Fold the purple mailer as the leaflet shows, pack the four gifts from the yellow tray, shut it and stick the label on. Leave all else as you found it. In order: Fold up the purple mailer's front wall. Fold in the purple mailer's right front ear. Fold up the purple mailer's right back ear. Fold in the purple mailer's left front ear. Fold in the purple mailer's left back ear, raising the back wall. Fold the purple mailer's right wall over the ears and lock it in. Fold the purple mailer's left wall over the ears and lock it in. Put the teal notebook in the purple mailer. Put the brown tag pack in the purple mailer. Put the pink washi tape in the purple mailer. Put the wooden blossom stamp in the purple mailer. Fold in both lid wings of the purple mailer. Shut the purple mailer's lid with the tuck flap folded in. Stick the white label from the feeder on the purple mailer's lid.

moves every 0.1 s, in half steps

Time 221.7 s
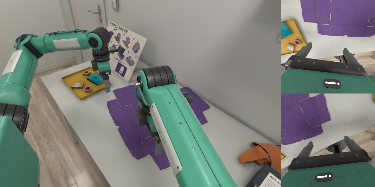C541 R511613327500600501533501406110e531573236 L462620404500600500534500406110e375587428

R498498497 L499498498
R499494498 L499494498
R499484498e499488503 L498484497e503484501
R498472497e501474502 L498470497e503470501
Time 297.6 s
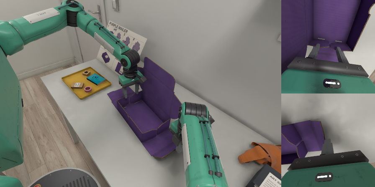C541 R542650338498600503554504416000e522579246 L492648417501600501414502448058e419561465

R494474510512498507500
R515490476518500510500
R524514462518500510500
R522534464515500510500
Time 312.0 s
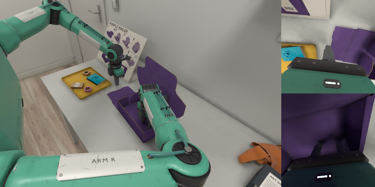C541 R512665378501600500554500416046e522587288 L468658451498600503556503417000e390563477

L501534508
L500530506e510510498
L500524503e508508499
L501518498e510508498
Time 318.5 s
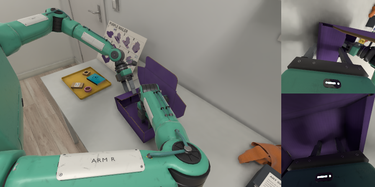C541 R512665378501600500554500416046e522587288 L492647417536576447543436436076e390573477

L503502497504500501480
L506502492517496501500
L510502485533490501500
L514502483543486502500
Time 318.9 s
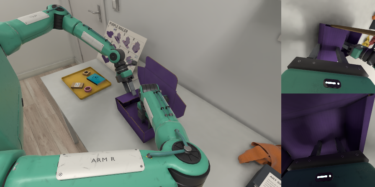C541 R512665378501600500554500416046e522587288 L493648416537583458545444430056e395566475

L513504485546486502500
L511506491547488500500
L507510495547492497500
L506512500547494497500
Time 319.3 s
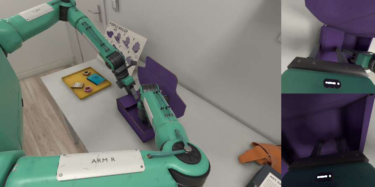C541 R512665378501600500554500416046e522587288 L496649414540591493552471420056e410555469

L506510502547494497500e569488461
L506510502546494495500e569492459
L506512502542494496500e567500457
L503510503525496498500
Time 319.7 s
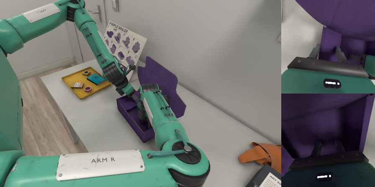C541 R512665378501600500554500416046e522587288 L497651414543587525555497417056e424553461

hold
L499504502
L499502502500500503500
hold
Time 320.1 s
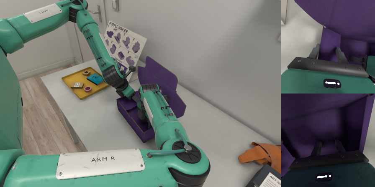C541 R512665378501600500554500416046e522586288 L497651414544585528555499417056e425554460

hold
L496520505500500500488e495530506
L494538508e490552512
L494542508e494552508
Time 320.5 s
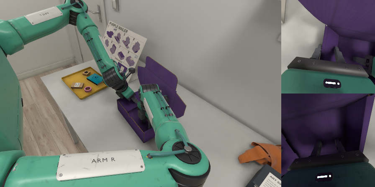C541 R512665378501600500554500416046e522587288 L496655415544585529555499417044e424559461

L496534507
L493522512
L487510518
L490504512
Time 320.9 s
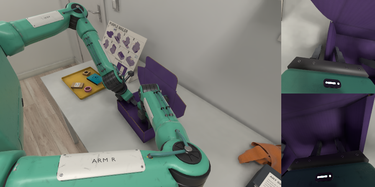C541 R512665378501600500554500416046e522587288 L495660417544585528555499417045e422563463

L496500505
hold
hold
L497500503502498501465
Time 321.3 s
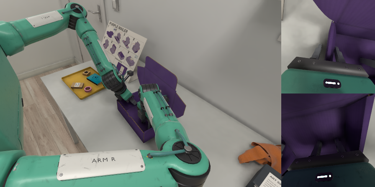C541 R512665378501600500554500416046e522587288 L494660418544585528555499417043e421563464

hold
L496500507
hold
L502500501499500502497
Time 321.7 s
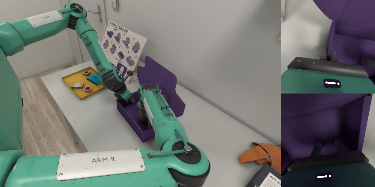C541 R512665378501600500554500416046e522587288 L494660418543585529556500417009e421563464

hold
hold
L501512498
L501524498
L501538498e514520493
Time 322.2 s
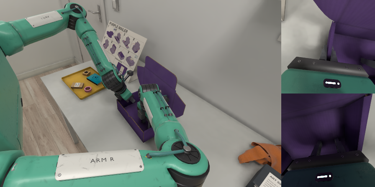C541 R512665378501600500554500416046e522587288 L494660418543585529556500417010e421564464

L501548498
L501546498499500502508
L500538500
hold
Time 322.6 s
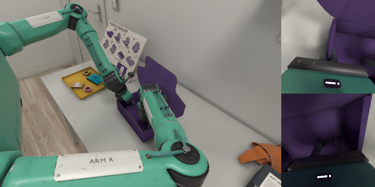C541 R512665378501600500554500416046e522587288 L494663418541587527556500417010e422564463

hold
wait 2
L503530503505500494510
L503530503505500494507
hold
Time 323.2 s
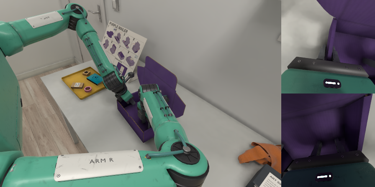C541 R512665378501600500554500416046e522587288 L494663418541587527555500417017e422564463

hold
L503532503
L504540501
L504542501
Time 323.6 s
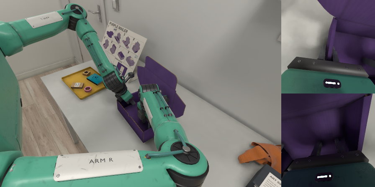C541 R512665378501600500554500416046e522587288 L494663418541588526555499417017e422565463

hold
hold
L506522502508498494530
R497518497 L504504501
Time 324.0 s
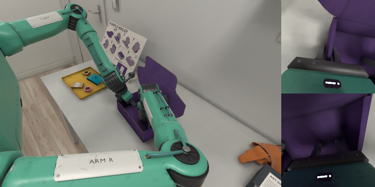C541 R512665378501600500554500416046e522587288 L494663417540588525555499417038e422565463

R500490497499498502500 L501486498
R500456497 L494466492e501482498
R500416500502498501500 L480446483e496468502
R500398497502496501500 L467432477501500498500e489458504
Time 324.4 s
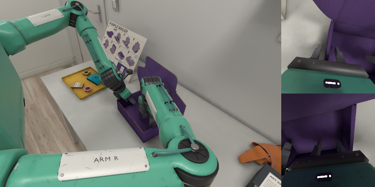C541 R513654378500600500555500417046e523582286 L492655415542587528556500417047e421561464

R506408487500490500500 L466424487495500509500
R516426474500480500500 L471422504489500519500
R527446455500468500500e509468452 L471432525485500524500
R533462436500456500500e509470434 L468448544482500524500
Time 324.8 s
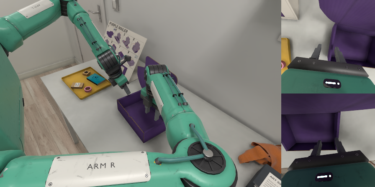C541 R517638371500600500570500429046e525573279 L485639418529594520555500417047e412548467

R535468430503450500500e505478429 L461472571481500526500
R537470432503450500500e502484426 L453490596481498529500
R536472442503450500500e499488436 L439498603484494526500e415506530
R533476452506450500500e498494443 L425500601487490518500e406512528
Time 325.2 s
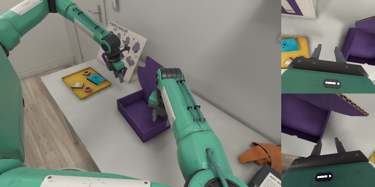C541 R526632357500600503592501461046e526569263 L473637439510599507558500419047e393547474

R532474462510450501500e494494448 L410500591492486509500e387534528
R530476468513450500500e495498454 L399502580497482503500e374544522
R530476470513450500500 L396500577502478501500
R532478472513450500500 L397498575502478501500
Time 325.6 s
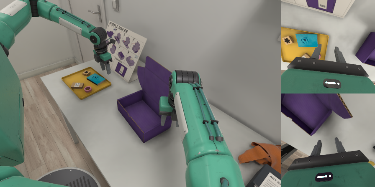C541 R533627350496599511600504498046e524567251 L451637458507600506569499428047e364554479

R532478475513450500500 L401500571502480501500
R530478473513450500500 L409504565502482501500
R530478473516452500500 L433520548502486501500
R532478472516452500500e494500476 L457538529502490501500
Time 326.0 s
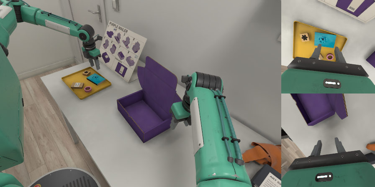C541 R540622344490598519593502536046e522568243 L433640471506600507578500437047e341561476

R529482475513456500500 L481554513
R524484481510462501500 L495560503
R513490488506478500500 L498538499500500500500
L500510497
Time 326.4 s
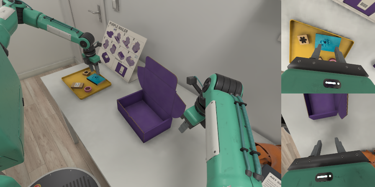C541 R544619341485596522583500556046e522568240 L432650472505600507578500438047e341563476

hold
hold
hold
hold
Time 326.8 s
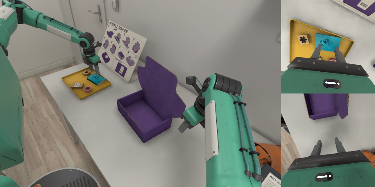C541 R544619341485596522583500556046e521568240 L432650472505600507578500438047e341563476

R500500497
R500500494
hold
hold
hold
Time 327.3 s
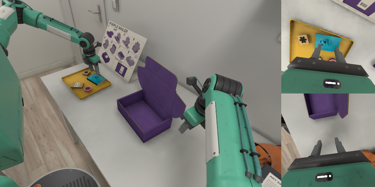C541 R544619340486596522583500556046e521568240 L432650472505600507578500438047e341563476

L497510500500500500540
L497522500500500500540
L499526502500500500540e509514505
L499526502500500500538
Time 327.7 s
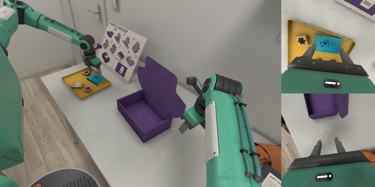C541 R544619341485596522583500556046e521569240 L432654472505600507578500438088e342564477

L497530500
L498530499
L498532499
L498530499
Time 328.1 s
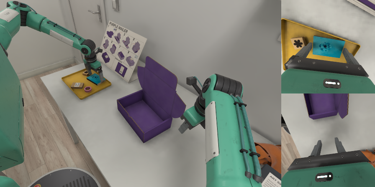C541 R544619341486596522583500556046e521569240 L432661473505600507578500438108e345566477

L497520497
hold
hold
hold
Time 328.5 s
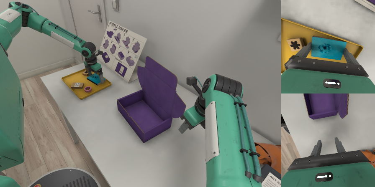C541 R544619341485596522583500556046e521569240 L432664473505600507578500438108e346566477

hold
hold
hold
L497496500
hold
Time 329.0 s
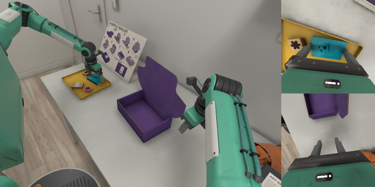C541 R544619341485596522583500556046e521569240 L432664473505600507578500438108e345566477

L498498499
hold
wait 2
L498498499500500500497
L498498499500500500496
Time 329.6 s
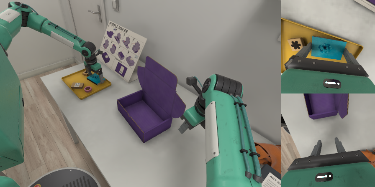C541 R544619341485596522583500556046e521569240 L431664473505600507578500438108e345566477

L500498497500500500508
hold
hold
L498498499
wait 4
L498478499
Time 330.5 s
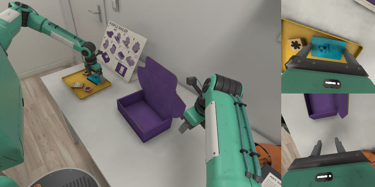C541 R544619341485596522583500556046e521569240 L432664473505600507578500438107e345566477

L498454499
L498432499
L501418496
L509412489500502500500
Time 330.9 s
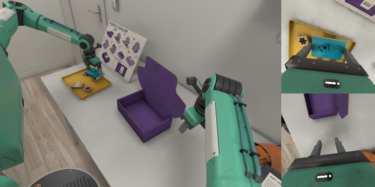C541 R544619341485596522583500556046e521569240 L432650473505600507578500438107e340565476

L521416481500504500500
L544442464500508500500
L568468445500514500500e580476517
L586486432500518500500e608476518
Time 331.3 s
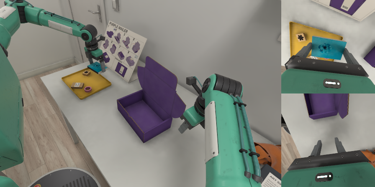C541 R544619341486597522583500556046e521569240 L441638465506600506574500433107e348561478

L594494425500518500500e623476512
L597498422500520500500
L598496421501520498500
L592498418501516498500
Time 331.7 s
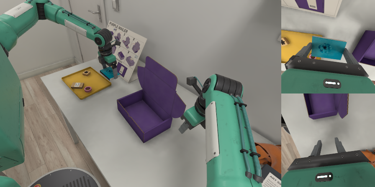C541 R544619341485596522583500556046e521569240 L463637448506600506563500422107e375557479

L588498414498514499500e622492480
L585498409498512499500e622490470
L580498405501508498500e618494463
L577498400e615504456
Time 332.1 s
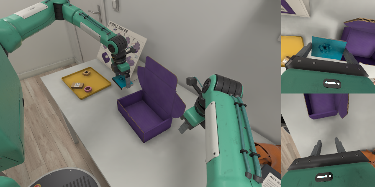C541 R544619340485596522583500556046e521569239 L482637428507600505556501417107e402556473

L572496399e607502451
L569498396498500499500e607504441
L568498398e601506436
L568498398e595506431
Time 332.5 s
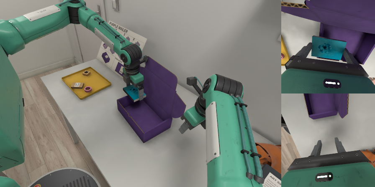C541 R545619340485596522583500556046e521568239 L499637405507600505556500417107e425556460

L567498399e587508427
L558498413
L544502432
L526516459
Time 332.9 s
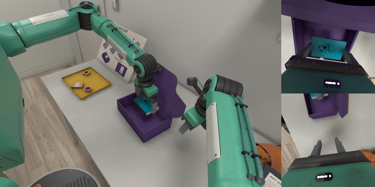C541 R545619340485596522583500556046e521569239 L512637386507600505556500417107e442558445

L511530483
L501522496
L497506500
hold
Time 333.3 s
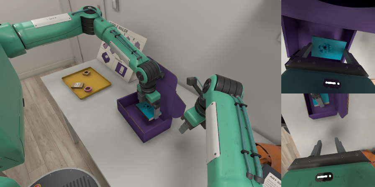C541 R544619340485596522583500556046e521569239 L514642383507600505556500417107e444561443

hold
hold
hold
L496498505
hold
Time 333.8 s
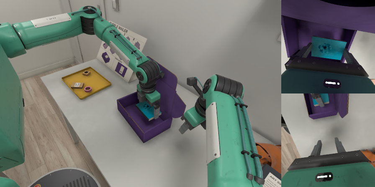C541 R545619340485596522583500556046e521569239 L514642384507600505556500417107e444561443

hold
hold
L497526500
L497552503e509530492
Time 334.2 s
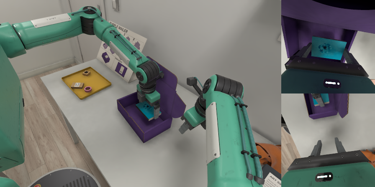C541 R544619340485596522583500556046e521569239 L513644384507600505556500417107e444563443

L497564503e508534491
L497564503e510538488
Re502504507 L497556500
L497542500
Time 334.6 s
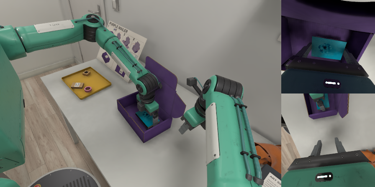C541 R545619340485596522583500556046e521569239 L513658384507600505556500417107e446569441

L497532500
L496528499
L499512502
hold
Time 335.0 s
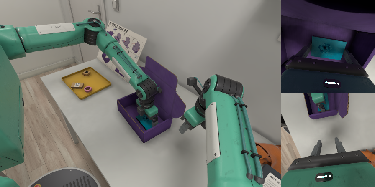C541 R544619340485596522583500556046e521568239 L514664384507600505556500417108e446573440

hold
hold
L497502500500500500510
hold
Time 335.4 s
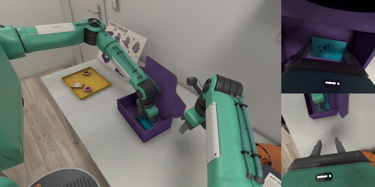C541 R545619340485596522583500556046e521568239 L513664384507600505556500417110e446573440

hold
hold
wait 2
L497466500
L497434500
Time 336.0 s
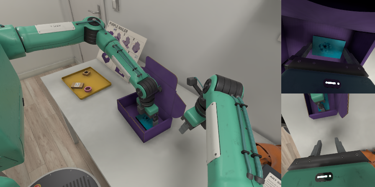C541 R545619340485596522583500556046e521568239 L514660384507600505556500417110e446572441

L497420500
L496416502
L492418509e492456509
L486428520e482458519
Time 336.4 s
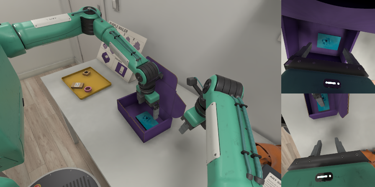C541 R545619340485596522583500556046e521569239 L513642385507600505556500417110e444562444

L471452541e470472532
L454474563e449482551
L440488583e430488564
L430498595
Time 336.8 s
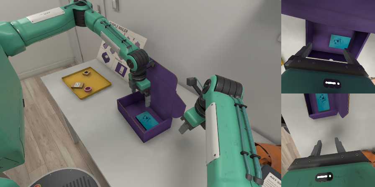C541 R545619340485596522583500556046e521569239 L502637401508600505556500417110e432557455

L429496603
L428500601e406498562
L428500601e405498553
L427498598502502501500e403498547
